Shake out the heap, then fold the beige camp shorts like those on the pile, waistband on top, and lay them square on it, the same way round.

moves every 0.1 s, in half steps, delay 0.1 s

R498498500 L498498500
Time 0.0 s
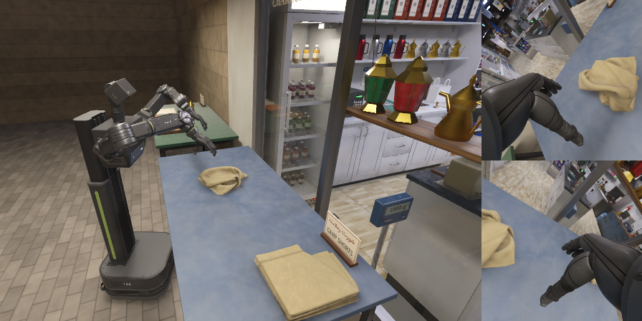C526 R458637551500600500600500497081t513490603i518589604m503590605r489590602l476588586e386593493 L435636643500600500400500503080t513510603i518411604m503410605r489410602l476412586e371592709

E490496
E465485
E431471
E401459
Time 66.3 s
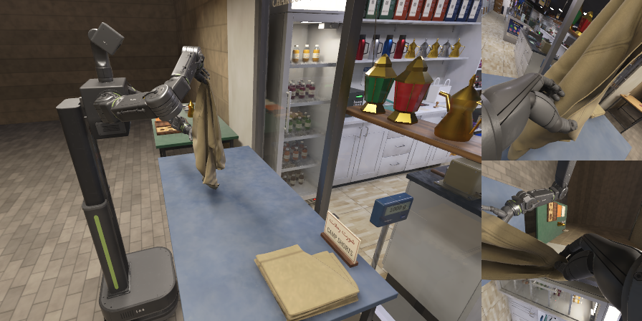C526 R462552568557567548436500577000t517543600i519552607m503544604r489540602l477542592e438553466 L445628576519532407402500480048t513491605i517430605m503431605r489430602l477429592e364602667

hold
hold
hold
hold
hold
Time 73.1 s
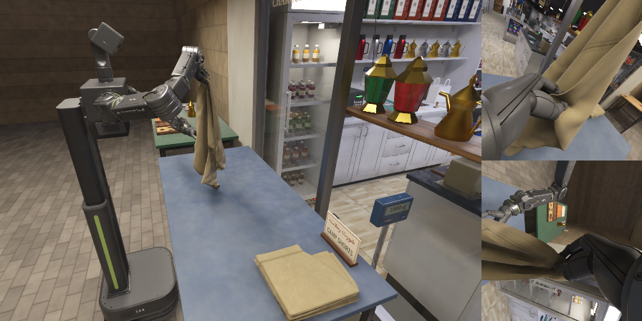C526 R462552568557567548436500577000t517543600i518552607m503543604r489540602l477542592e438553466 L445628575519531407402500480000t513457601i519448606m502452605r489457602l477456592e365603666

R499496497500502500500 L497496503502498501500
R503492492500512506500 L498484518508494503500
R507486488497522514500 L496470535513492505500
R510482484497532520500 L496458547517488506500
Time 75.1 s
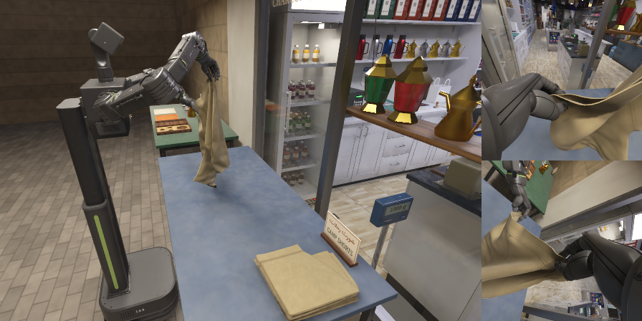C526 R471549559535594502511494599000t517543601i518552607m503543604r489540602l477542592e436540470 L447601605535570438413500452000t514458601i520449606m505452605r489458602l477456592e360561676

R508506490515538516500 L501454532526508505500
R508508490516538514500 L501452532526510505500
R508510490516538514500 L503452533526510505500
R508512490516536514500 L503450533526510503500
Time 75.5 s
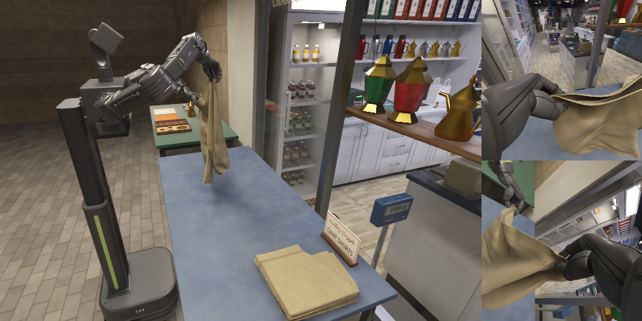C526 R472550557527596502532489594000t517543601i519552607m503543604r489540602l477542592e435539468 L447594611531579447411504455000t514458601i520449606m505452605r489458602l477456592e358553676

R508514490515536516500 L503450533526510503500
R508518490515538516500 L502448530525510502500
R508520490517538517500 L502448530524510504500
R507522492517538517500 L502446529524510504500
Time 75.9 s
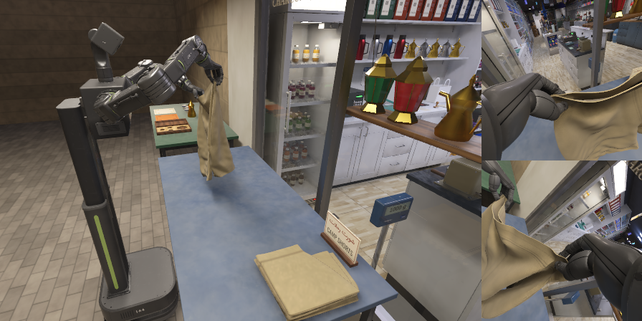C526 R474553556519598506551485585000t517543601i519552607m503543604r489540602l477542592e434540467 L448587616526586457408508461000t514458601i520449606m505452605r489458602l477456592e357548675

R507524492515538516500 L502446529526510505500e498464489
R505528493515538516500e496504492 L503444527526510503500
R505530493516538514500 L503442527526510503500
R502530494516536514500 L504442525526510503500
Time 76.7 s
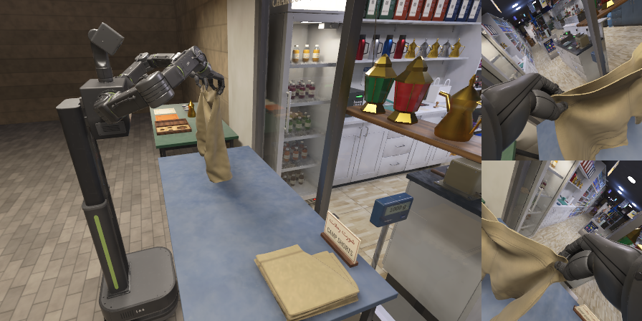C526 R476561555508598517581484557000t517543601i519552607m503543604r489540602l477542592e433543464 L450572625519596478405513473000t514458601i520449606m505452605r489458602l477456592e356539671

L500476506
R496504499
hold
hold
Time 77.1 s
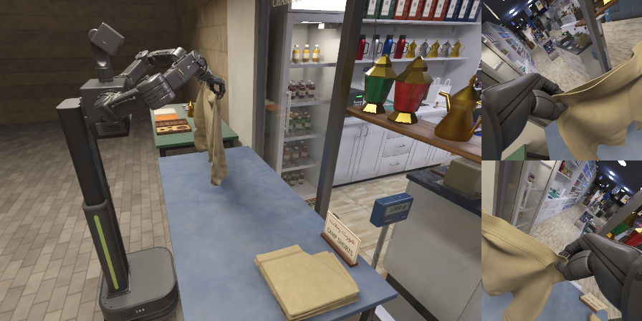C526 R476566555505597522589486544000t517543601i519552607m503543604r489540602l477542592e434544463 L451566627517598486404514477000t514458601i520449606m505452605r489458602l477456592e357536670

hold
hold
hold
hold
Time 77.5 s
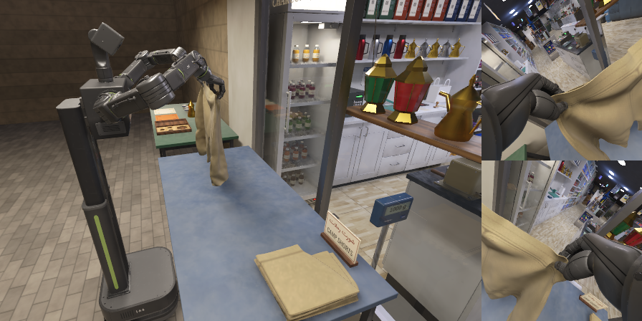C526 R476566555505598522589486544000t517543601i519552607m503543604r489540602l477542592e434544464 L451566627517598486404514477000t514458601i520449606m505452605r489458602l477456592e357536670

hold
hold
hold
hold
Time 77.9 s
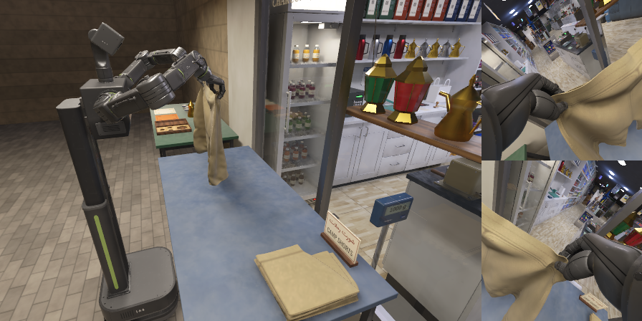C526 R476566555505598522589486544000t517543601i519552607m503543604r489540602l477542592e434544464 L451566627517598486404514477000t514458601i520449606m505452605r489458602l477456592e357536670

hold
hold
hold
hold
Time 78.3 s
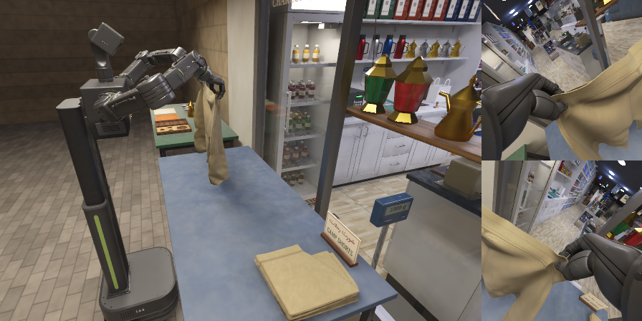C526 R476566555505598522589486544000t517543601i519552607m503543604r489540602l477542592e434544464 L451566627517598486404514477000t514458601i520449606m505452605r489458602l477456592e357536670

hold
hold
hold
hold
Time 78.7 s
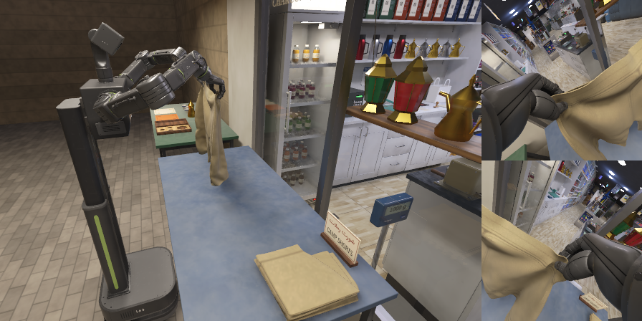C526 R476566555505598522589486544000t517543601i519552607m503543604r489540602l477542592e434544464 L451566627517598486404514477000t514458601i520449606m505452605r489458602l477456592e357536670

hold
hold
hold
hold
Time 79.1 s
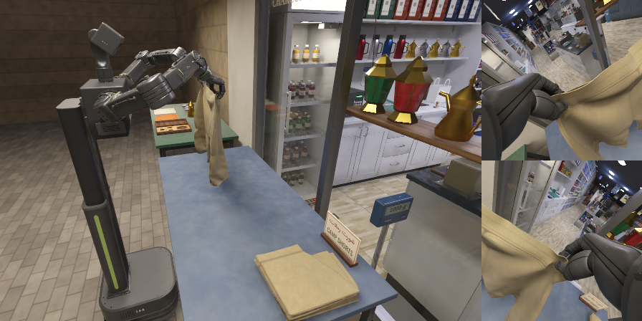C526 R476566555505598522589486544000t517543601i519552607m503543604r489540602l477542592e434544464 L451566627517598486404514477000t514458601i520449606m505452605r489458602l477456592e357536670

hold
hold
hold
hold
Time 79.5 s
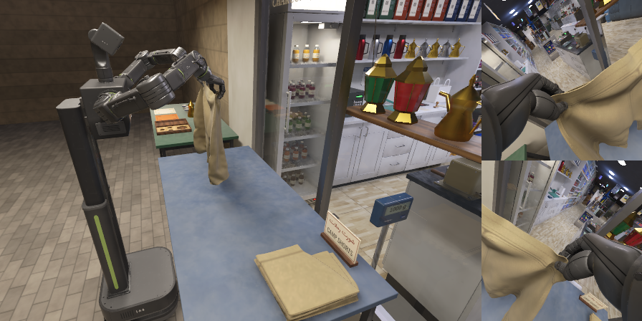C526 R476566555505598522589486544000t517543601i519552607m503543604r489540602l477542592e434544464 L451566627517598486404514477000t514458601i520449606m505452605r489458602l477456592e357536670

hold
hold
hold
hold
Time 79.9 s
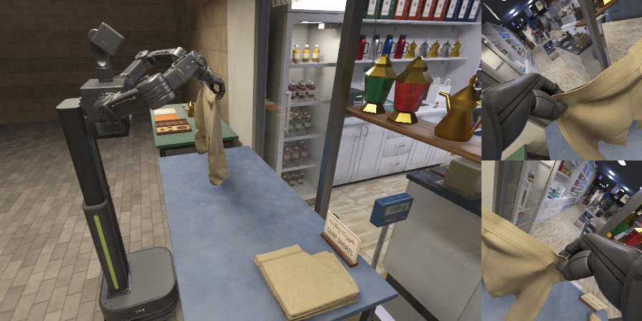C526 R476566555505598522589486544000t517543601i519552607m503543604r489540602l477542592e434544464 L451566627517598486404514477000t514458601i520449606m505452605r489458602l477456592e357536670

hold
hold
hold
hold
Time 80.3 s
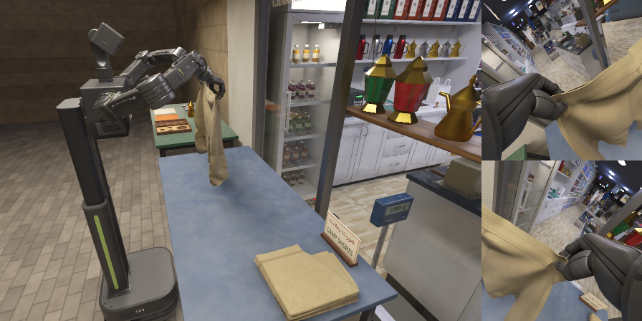C526 R476566555505598522589486544000t517543601i519552607m503543604r489540602l477542592e434544464 L451566627517598486404514477000t514458601i520449606m505452605r489458602l477456592e357536670

hold
hold
hold
hold
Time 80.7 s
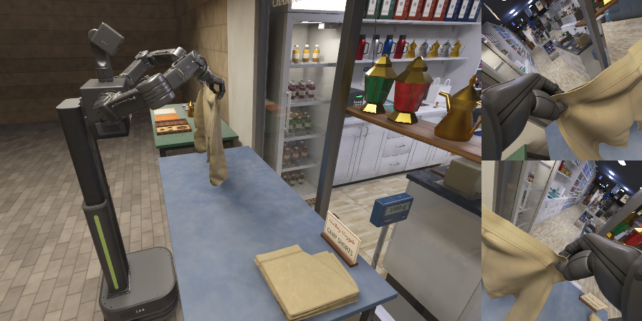C526 R476566555505598522589486544000t517543601i519552607m503543604r489540602l477542592e434544464 L451566627517598486404514477000t514458601i520449606m505452605r489458602l477456592e357536670

hold
hold
hold
hold
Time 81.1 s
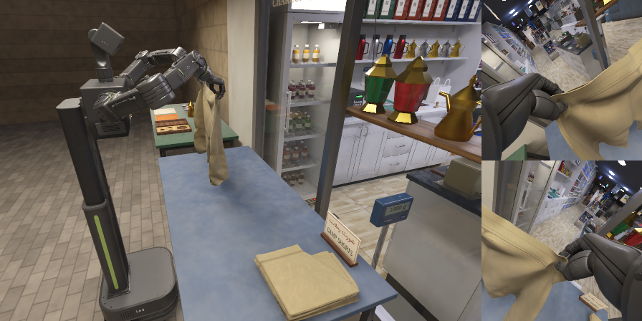C526 R476566555505598522589486544000t517543601i519552607m503543604r489540602l477542592e434544464 L451566627517598486404514477000t514458601i520449606m505452605r489458602l477456592e357536670

hold
hold
R525460507 L523460513
R548426513 L545426523e533470474
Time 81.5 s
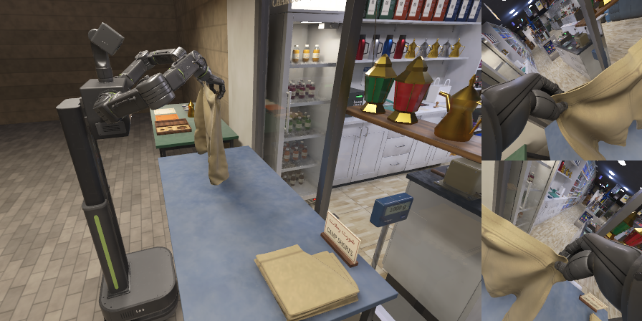C526 R476566555505598522589486544000t517543601i519552607m503543604r489540602l477542592e434544464 L451566627517598486404514477000t514458601i520449606m505452605r489458602l477456592e357536670

R548426513 L546426521
R524464504 L522464510
R463552485e489518471 L462552488
R410622466e476548432 L409622469
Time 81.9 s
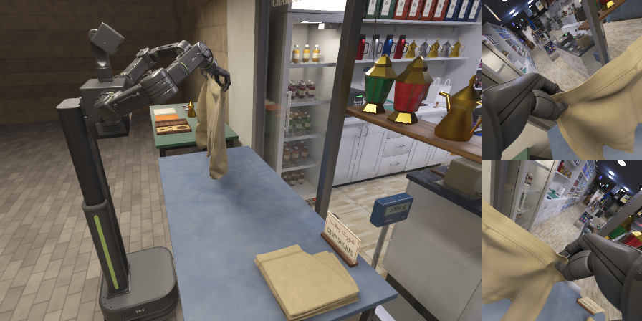C526 R483557557504598522589487544000t517543601i519552607m503543604r489540602l477542592e435540469 L457557630517598486403513477000t514458601i520449606m505452605r489458602l477456592e361533667

R404622465 L404622465
R437566480 L440566476
R517462506 L519462507
R583382530 L583382530
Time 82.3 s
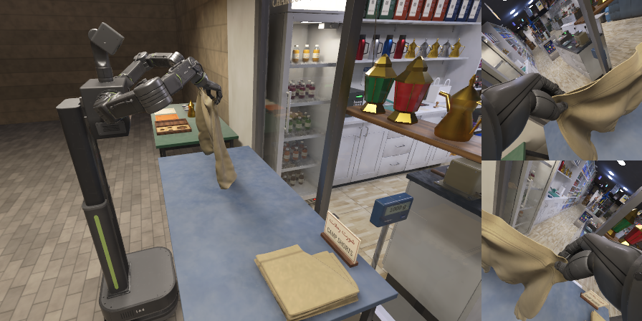C526 R472572553505597522589485544000t517543601i519552607m503543604r489540602l477542592e432546460 L445572626518597487404515477000t514458601i520449606m505452605r489458602l477456592e354538672

R590378533 L588378532
R550428520e512468543 L551428516
R472534490e490510480 L472532490e482508508
R406612466e475544434 L406612466e445538533
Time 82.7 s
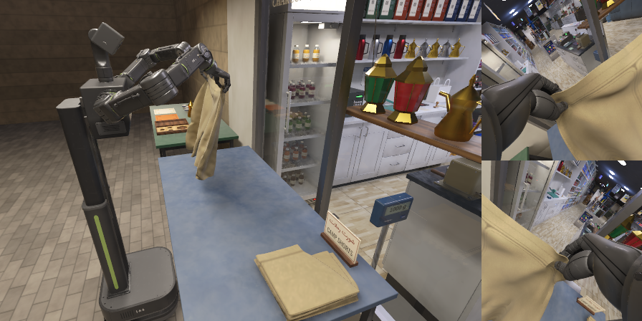C526 R483558557504598521589487544000t517543601i519552607m503543604r489540602l477542592e435541468 L457558630516598486403513477000t514458601i520449606m505452605r489458602l477456592e361533667

R398616463 L398616463
R437566480 L439564476
R521464507 L521462507
R588384532 L588384532
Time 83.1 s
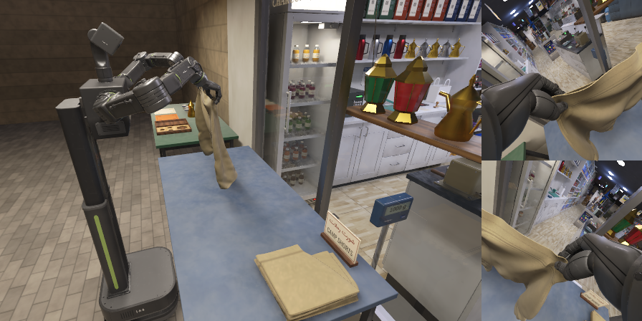C526 R471572553506597522589485544000t517543601i519552607m503543604r489540602l477542592e432546459 L445572626518597487404515477000t514458601i520449606m505452605r489458602l477456592e354538672

R592378533 L592378533
R550428520 L551428516
R468532488500500500500e490510480 L469530487e481508510
R404610465e475544434 L404610465e447538534
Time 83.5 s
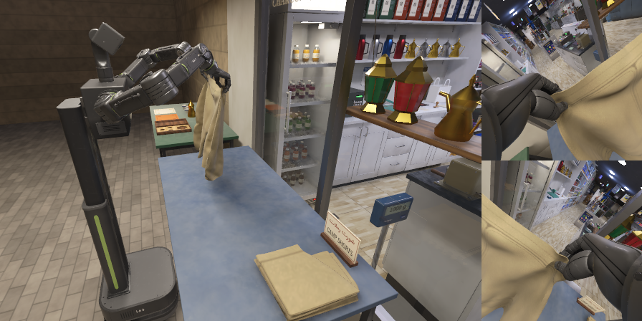C526 R484558557504598521589487544000t517543601i519552607m503543604r489540602l477542592e435541468 L458558631516598486403513477000t514458601i520449606m505452605r489458602l477456592e361533667

R398616463e475548434 L398616463
R433572478e486530463 L435572474
R494502500e502500501 L494502498
R538454514e512482526 L538454514
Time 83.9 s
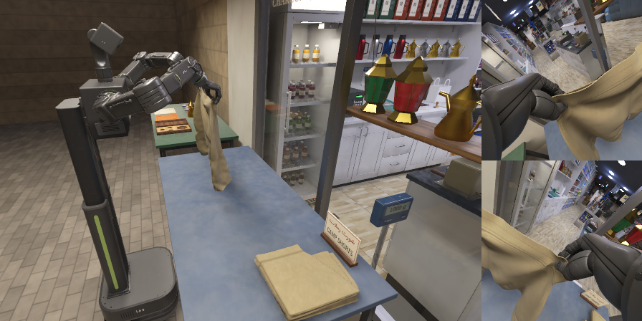C526 R471572552505597522589485544000t517543601i519552607m503543604r489540602l477542592e432546460 L445572626518597487404515477000t514458601i520449606m505452605r489458602l477456592e353538672

R543446516e511474529 L543446516
Re506482519
R504478501 L504480501
hold
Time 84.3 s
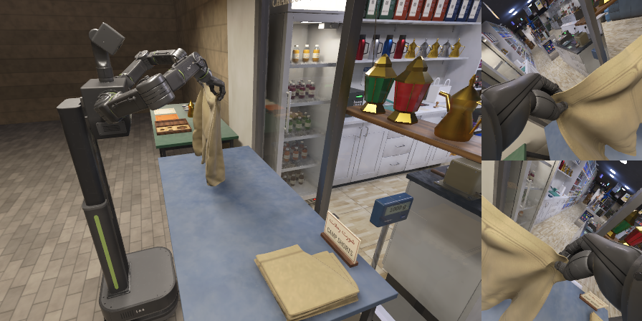C526 R476567555504598521589487544000t517543601i519552607m503543604r489540602l477542592e433543463 L450567628517598486404513477000t514458601i520449606m505452605r489458602l477456592e356536670

hold
hold
R502500501
hold
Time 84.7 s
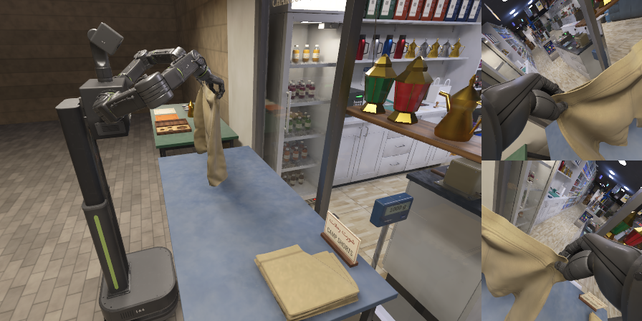C526 R476565554504598521589486544000t517543601i519552607m503543604r489540602l477542592e433543463 L450566628517598486404514477000t514458601i520449606m505452605r489458602l477456592e356535670

hold
hold
hold
hold
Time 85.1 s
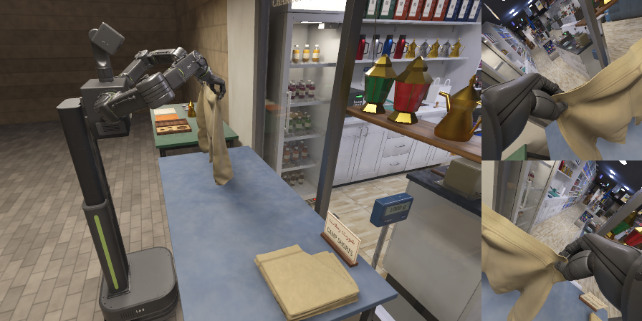C526 R477566555504598521589487544000t517543601i519552607m503543604r489540602l477542592e433543463 L451566628517598486404514477000t514458601i520449606m505452605r489458602l477456592e356535670

hold
hold
hold
hold
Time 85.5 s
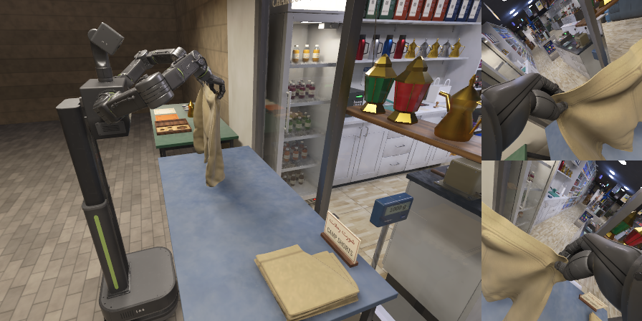C526 R476565555504598521589486544000t517543601i519552607m503543604r489540602l477542592e433543463 L450566628517598486404514477000t514458601i520449606m505452605r489458602l477456592e356536670

hold
L496496499
hold
hold
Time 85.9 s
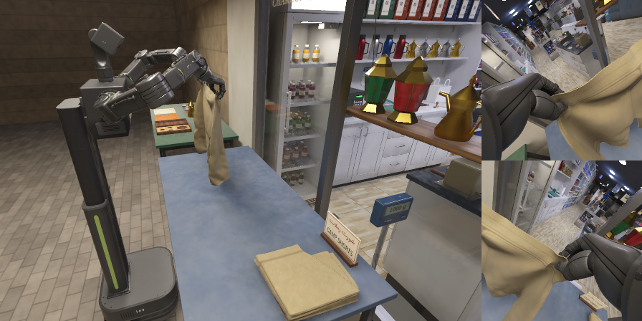C526 R476565555504598521589487544000t517543601i519552607m503543604r489540602l477542592e433543463 L450566628517598486404514477000t514458601i520449606m505452605r489458602l477456592e356535670

hold
hold
hold
hold
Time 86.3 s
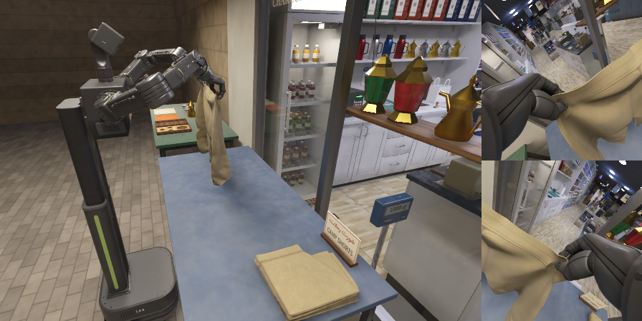C526 R477565555504598521589487544000t517543601i519552607m503543604r489540602l477542592e433543463 L450566628517598486404514477000t514458601i520449606m505452605r489458602l477456592e356535670

hold
hold
hold
hold
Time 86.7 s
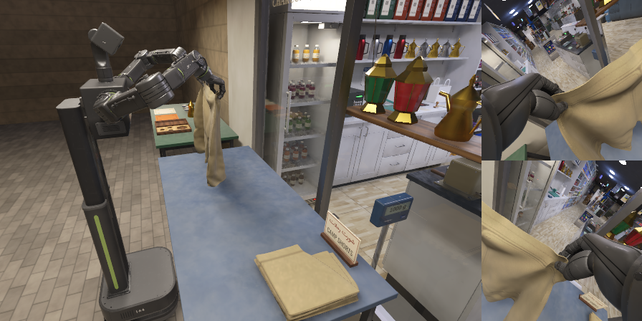C526 R476565555504598521589487544000t517543601i519552607m503543604r489540602l477542592e433543463 L450566628517598486404514477000t514458601i520449606m505452605r489458602l477456592e356535670

hold
hold
hold
hold
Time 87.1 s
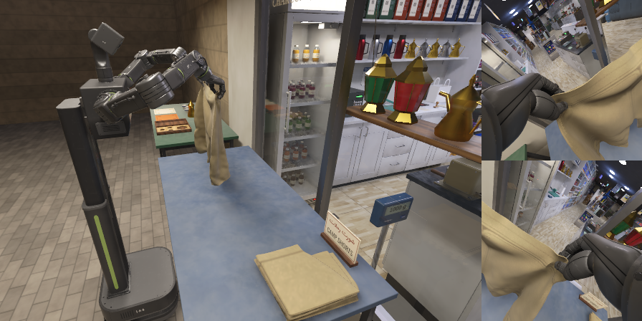C526 R476565555504598521589487544000t517543601i519552607m503543604r489540602l477542592e433543463 L450566628517598486404514477000t514458601i520449606m505452605r489458602l477456592e356535670

hold
hold
hold
hold
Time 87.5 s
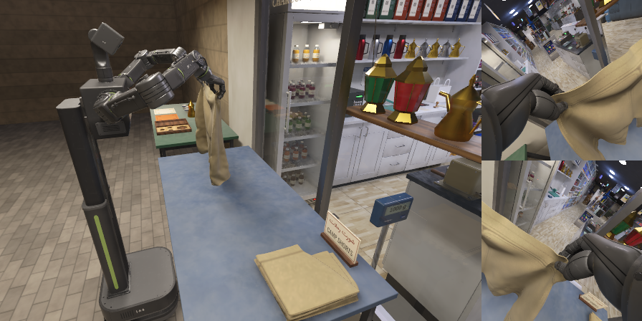C526 R476565555504598521589487544000t517543601i519552607m503543604r489540602l477542592e433543463 L450566628517598486404514477000t514458601i520449606m505452605r489458602l477456592e356535670

hold
hold
hold
hold
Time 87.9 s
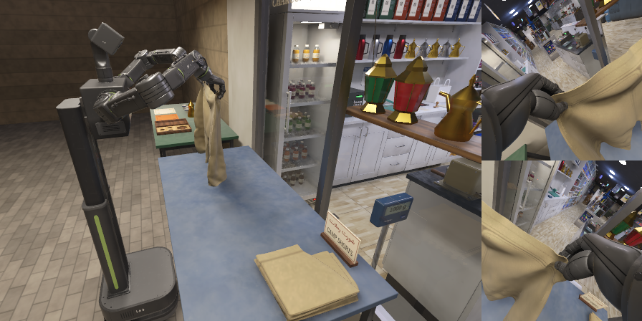C526 R476565555504598521589487544000t517543601i519552607m503543604r489540602l477542592e433543463 L450566628517598486404514477000t514458601i520449606m505452605r489458602l477456592e356535670

hold
hold
hold
hold
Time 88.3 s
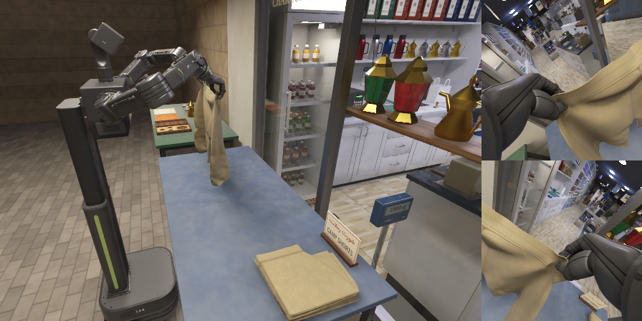C526 R476565555504598521589487544000t517543601i519552607m503543604r489540602l477542592e433543463 L450566628517598486404514477000t514458601i520449606m505452605r489458602l477456592e356535670

hold
hold
hold
hold
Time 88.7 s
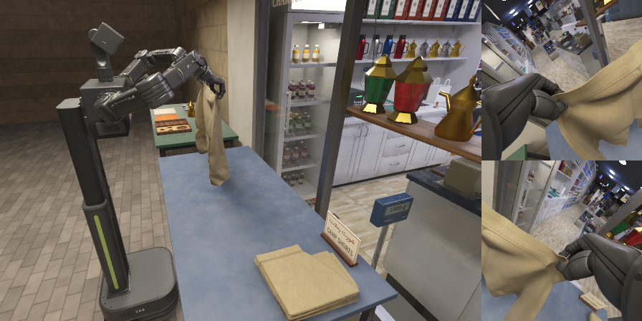C526 R476565555504598521589487544000t517543601i519552607m503543604r489540602l477542592e433543463 L450566628517598486404514477000t514458601i520449606m505452605r489458602l477456592e356535670

hold
hold
hold
hold
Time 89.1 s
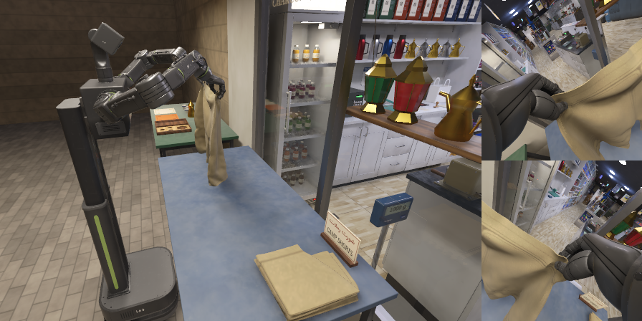C526 R476565555504598521589487544000t517543601i519552607m503543604r489540602l477542592e433543463 L450566628517598486404514477000t514458601i520449606m505452605r489458602l477456592e356535670

hold
hold
hold
hold
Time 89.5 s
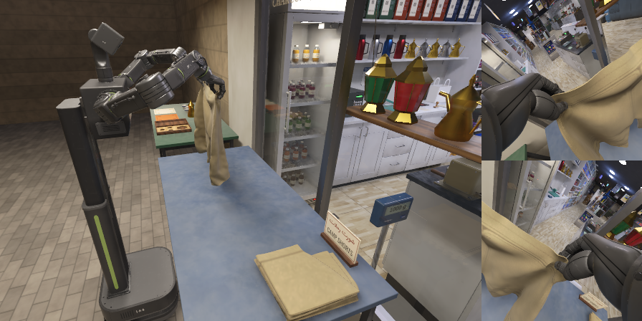C526 R476565555504598521589487544000t517543601i519552607m503543604r489540602l477542592e433543463 L450566628517598486404514477000t514458601i520449606m505452605r489458602l477456592e356535670

hold
hold
hold
hold
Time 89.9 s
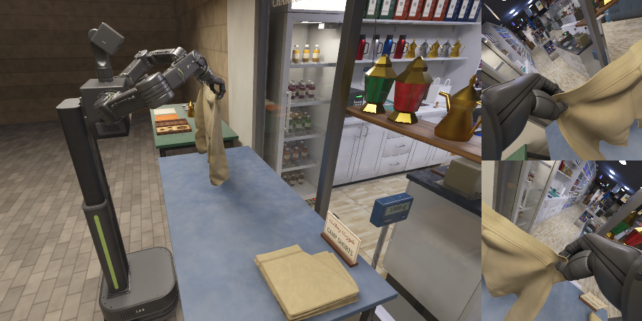C526 R476565555504598521589487544000t517543601i519552607m503543604r489540602l477542592e433543463 L450566628517598486404514477000t514458601i520449606m505452605r489458602l477456592e356535670

hold
hold
hold
hold
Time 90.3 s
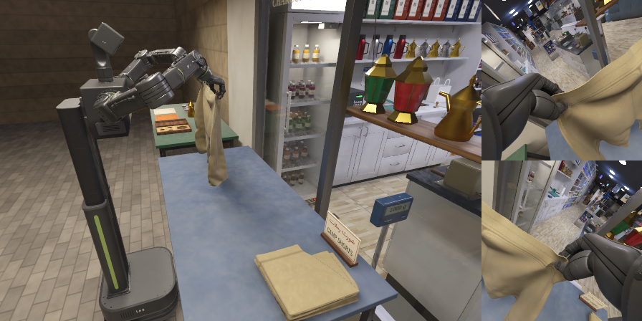C526 R476565555504598521589487544000t517543601i519552607m503543604r489540602l477542592e433543463 L450566628517598486404514477000t514458601i520449606m505452605r489458602l477456592e356535670

hold
hold
hold
hold
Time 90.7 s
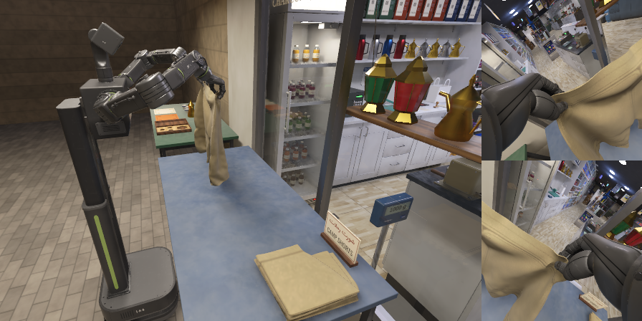C526 R476565555504598521589487544000t517543601i519552607m503543604r489540602l477542592e433543463 L450566628517598486404514477000t514458601i520449606m505452605r489458602l477456592e356535670

hold
hold
hold
hold
